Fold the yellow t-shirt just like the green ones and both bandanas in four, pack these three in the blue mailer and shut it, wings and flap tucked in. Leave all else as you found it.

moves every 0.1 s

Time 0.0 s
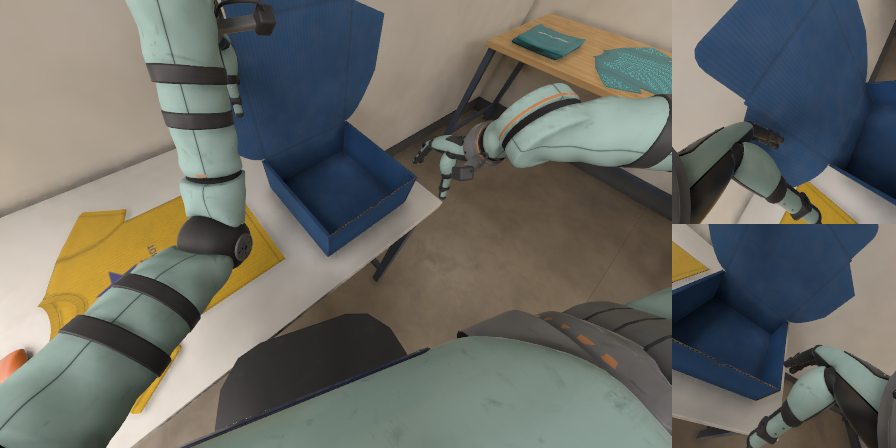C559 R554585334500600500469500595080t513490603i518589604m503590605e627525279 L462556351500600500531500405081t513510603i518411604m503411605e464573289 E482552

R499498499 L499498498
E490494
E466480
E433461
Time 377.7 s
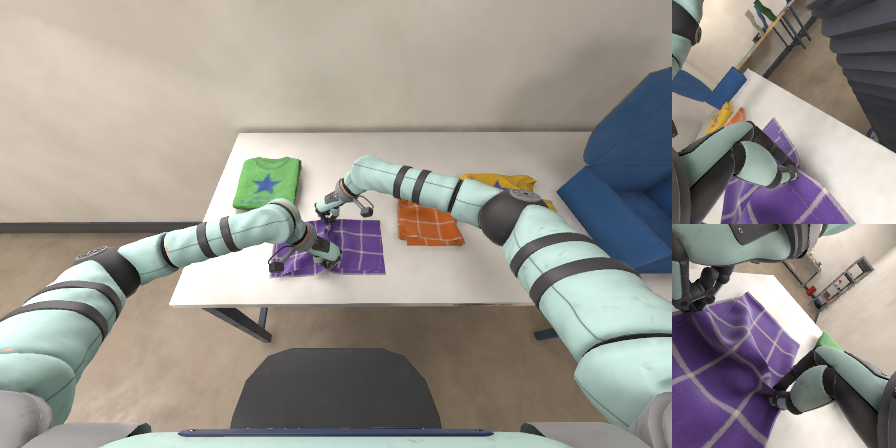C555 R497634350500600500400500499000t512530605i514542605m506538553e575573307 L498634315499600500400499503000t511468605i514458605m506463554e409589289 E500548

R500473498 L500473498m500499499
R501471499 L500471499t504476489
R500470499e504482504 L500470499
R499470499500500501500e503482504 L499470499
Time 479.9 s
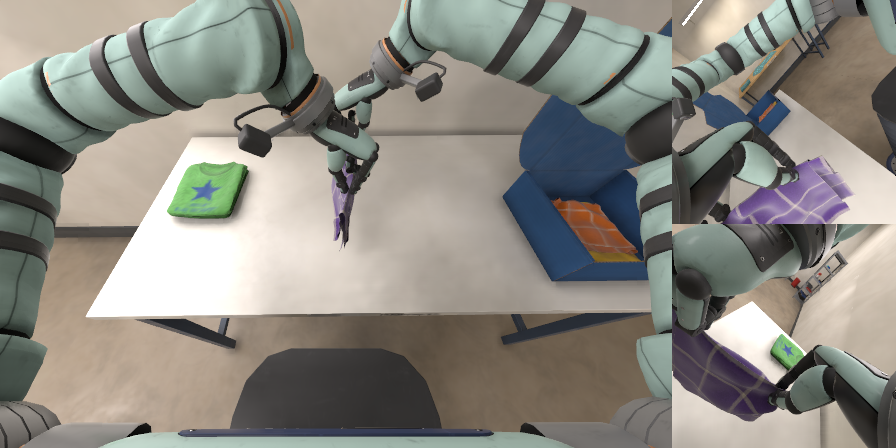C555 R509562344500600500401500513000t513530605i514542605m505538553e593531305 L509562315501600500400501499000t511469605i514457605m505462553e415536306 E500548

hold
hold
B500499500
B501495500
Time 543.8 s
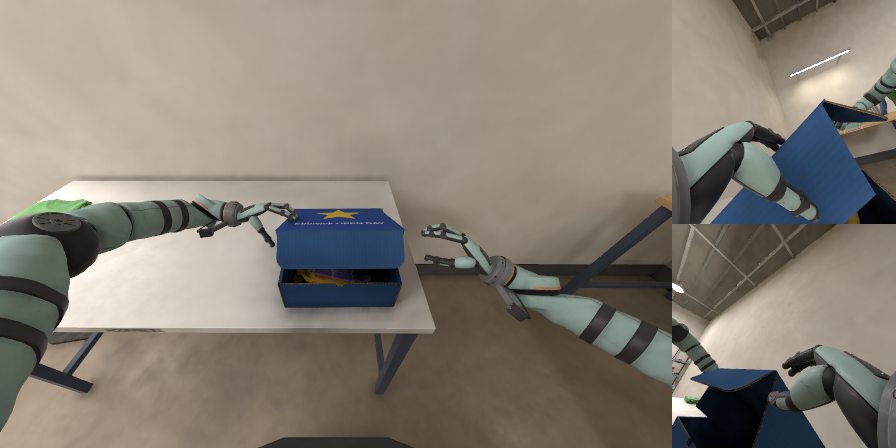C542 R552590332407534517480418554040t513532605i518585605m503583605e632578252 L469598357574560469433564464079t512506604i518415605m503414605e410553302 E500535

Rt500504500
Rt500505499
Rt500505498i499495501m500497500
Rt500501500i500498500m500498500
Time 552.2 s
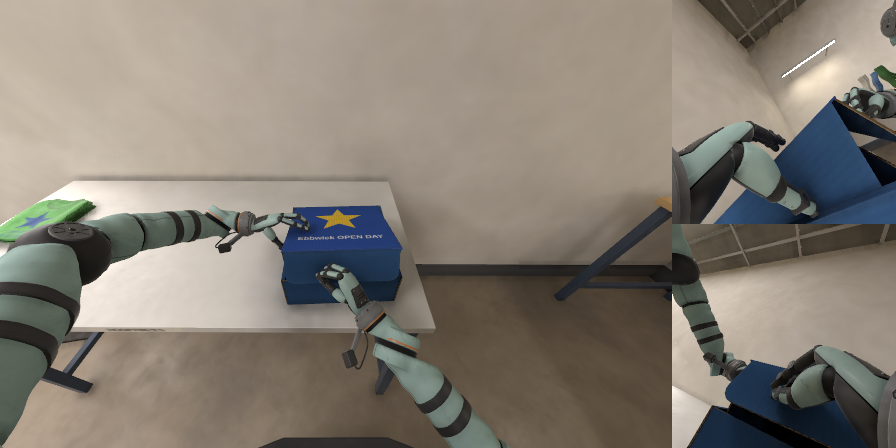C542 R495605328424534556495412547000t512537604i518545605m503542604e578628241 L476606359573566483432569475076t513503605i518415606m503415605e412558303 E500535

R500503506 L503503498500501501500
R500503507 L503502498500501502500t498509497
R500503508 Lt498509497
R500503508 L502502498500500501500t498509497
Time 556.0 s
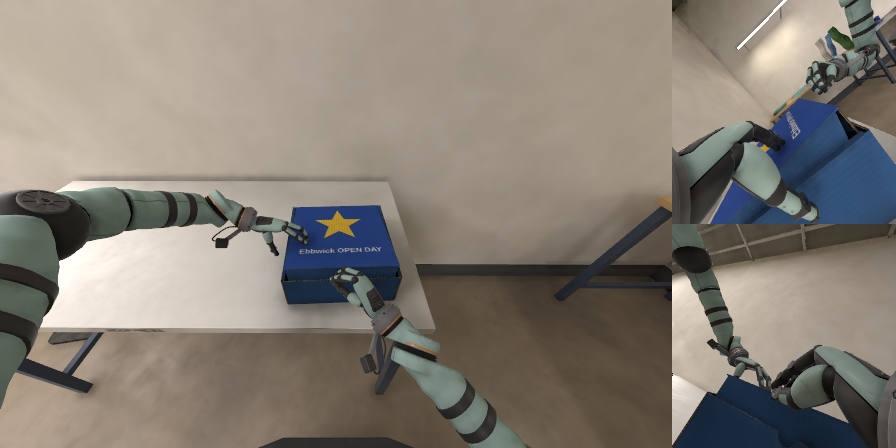C542 R503606326426539555491413549000t512537604i518544605m503542605e586625239 L472613357543590493410542491080t513507604i518415605m504415606e412545303 E500535

R508493499499500498500 L500508498505500500500m499503500
R507493500 L500508498505500500500
R506494499499500499500t501503499 L500506498505500500500i500501500
R505495499 L500505499504500501500
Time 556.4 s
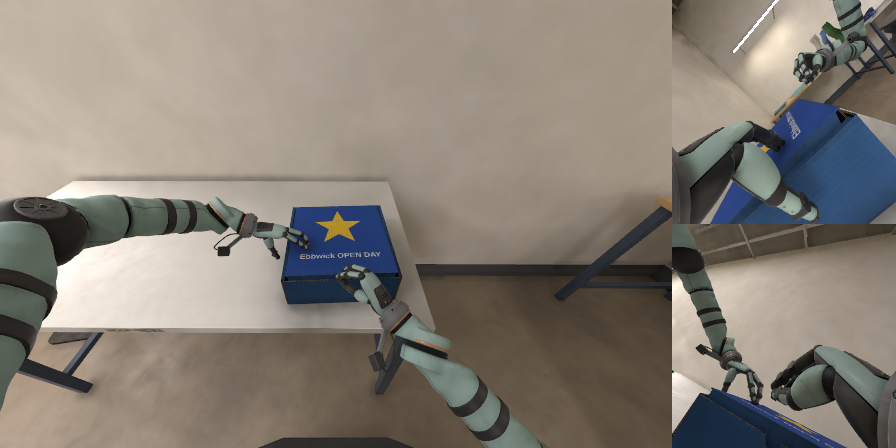C542 R507604326427542554489415551000t512537604i518544605m503542605e590624240 L472616357543590499410543494079t513507604i518415606m503416605e410547302 E500535

L500503499i500501499
Lm500502500
L500499499500500500500
Li500499500m500501500
hold
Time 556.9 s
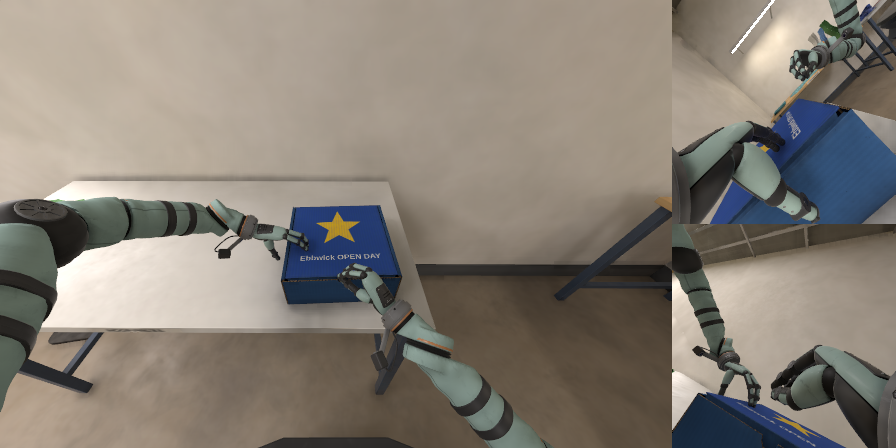C542 R507603326427542554489415551000t513537604i518544605m503542605e591624240 L472617357542591501410542495079t513507604i518415605m503415605e410548302 E500535

L500499499i500499501
L500500499501500500500
L501501499m500501500
L501501499501500500500
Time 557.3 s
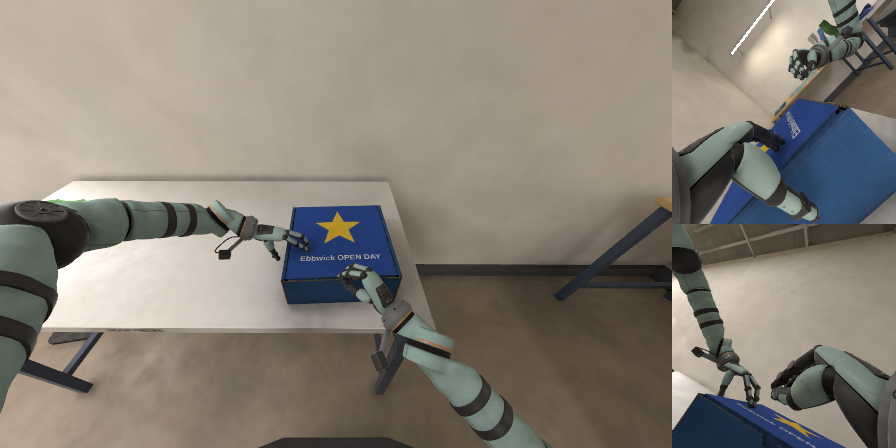C542 R507603326427542554489415551000t513537604i518544605m503542605e591624240 L472618357543590502410543495080t513507604i518414605m503415605e410548302 E500535

hold
L500501499501500501500
Rt500502499 Li500501500
hold
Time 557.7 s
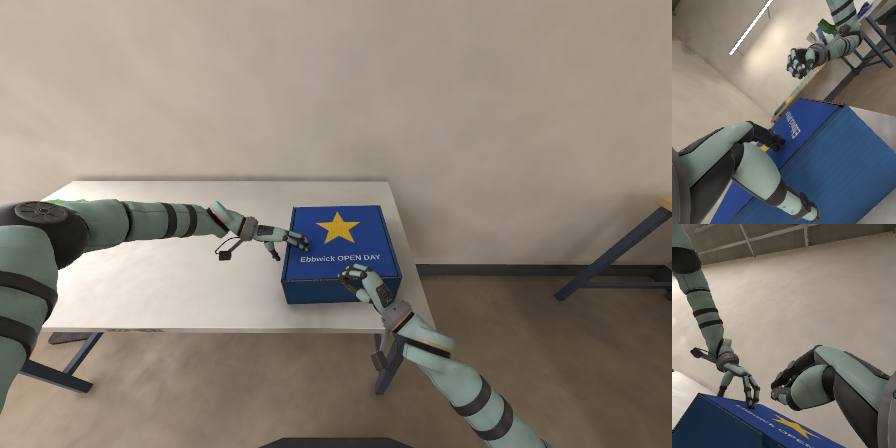C542 R507603326427542554489415551000t512537604i518544605m503542605e591624240 L472619357542591503409542496080t513507604i518414605m504415605e410548302 E500535

hold
hold
R506497499500499500500t500501500i499500500m500502501 L501494499t500503500i500498500m499497501
R512495498500497500500t500484503i501515503m499516504 L500489499t500504499i500496499m499495501
R517494497501496501500t500463502i501532502m498537503 L499485499m500496500
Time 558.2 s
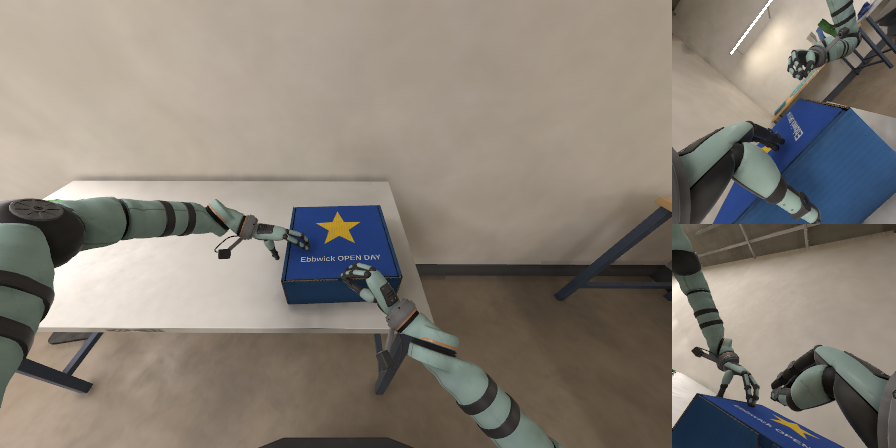C542 R509603326427542553488415551000t512536604i518545606m503543605e595622241 L472617357542591503409542496081t513509604i518413605m503413606e410547301 E500535

R521494497501496501500t500456499i500540498m501539500 L498483498
R525494497501496501500i499530496 L497482498
R527493496501495501500m502516497 L496483498
R528493496501494501500 L493484497
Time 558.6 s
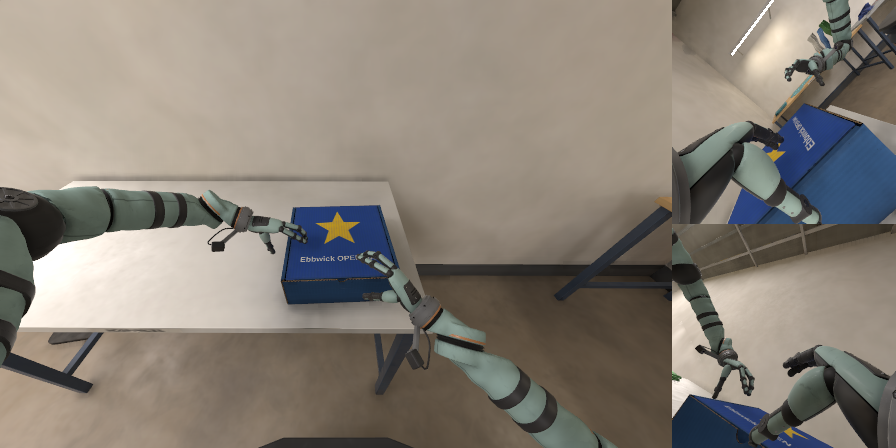C542 R520600325422540548486414549080t512492604i518588605m504585606e609614242 L470610357542591503409542496081t513511603i518410604m503411605e407542300 E500535

R528494497500494502500t501497499 L492484496
R527494497500495502500 L490485495
R527493496501495501500 L488486493
R527494496501494501500e521476498 L485487492
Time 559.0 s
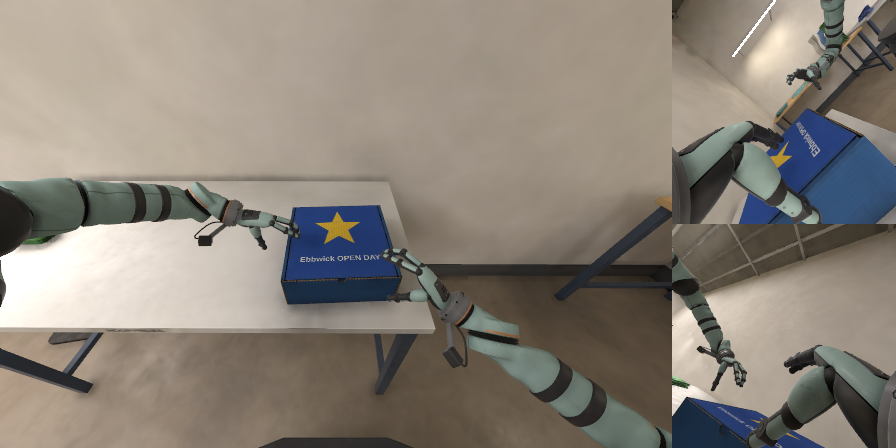C542 R532598323418538542483413547080t513489603i518589604m504590606e621601241 L466604355542591503409542496081t513511603i518410604m503411605e403537297 E500535

R527494497501494502500e518478497 L483487491
R528494497501495502500e516477498 L482488490
R527495496501495501500 L481490489
R525496496501495501500 L481492489
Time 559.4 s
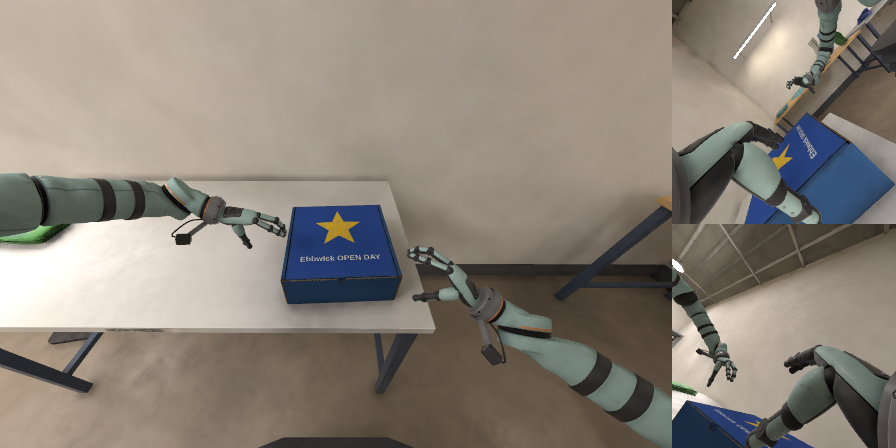C542 R543596322414536536482412545080t513489603i518589604m504590606e629590239 L459599351542591503409542496081t513511603i518410604m503411605e398533292 E500535

R522496497501496502500 L481494490
R518496498500497501500 L484495491
R513497498500497501500 L488496493
R507498498 L494498495
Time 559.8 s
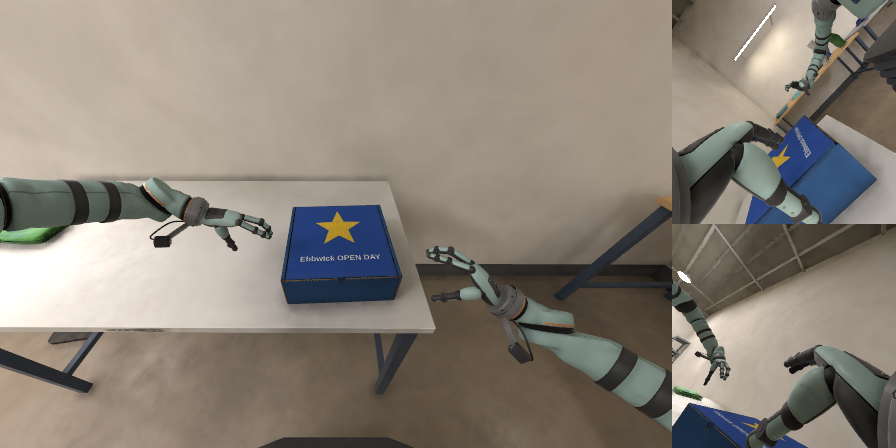C542 R552594321411535531480412543080t513489603i518589604m504590606e632584238 L452597348542591503409542496081t513511603i518410604m503411605e393532287 E500535

L498499498
hold
hold
hold
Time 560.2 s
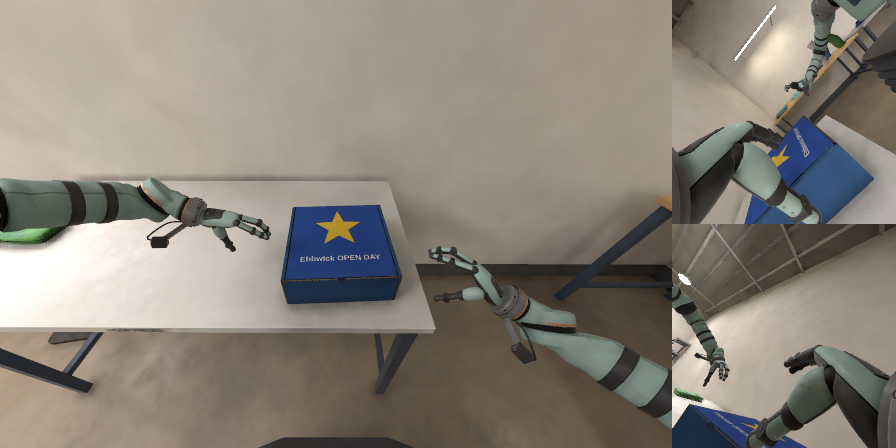C542 R554594321411534530481412543080t513489603i518589604m504590606e632584238 L451597347542591503409542496081t513511603i518410604m503411605e393532287 E500535

hold
hold
hold
hold
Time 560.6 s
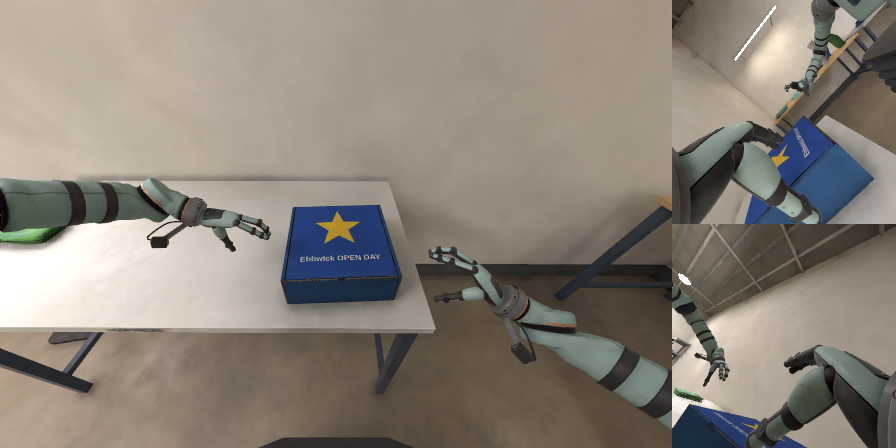C542 R553594321411534530481412543080t513489603i518589604m504590606e632584238 L451597347542591503409542496081t513511603i518410604m503411605e393532287 E500535

hold
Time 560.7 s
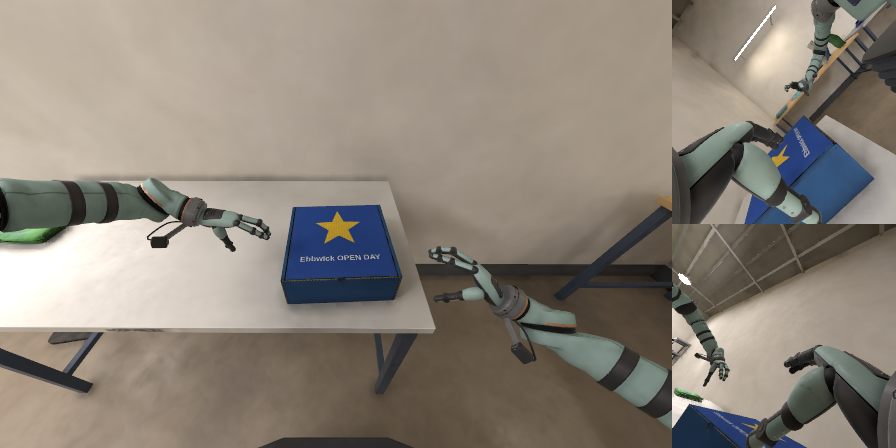C542 R553594321411534530481412543080t513489603i518589604m504590606e632584238 L451597347542591503409542496081t513511603i518410604m503411605e393532287 E500535

hold
hold
hold
hold
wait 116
done
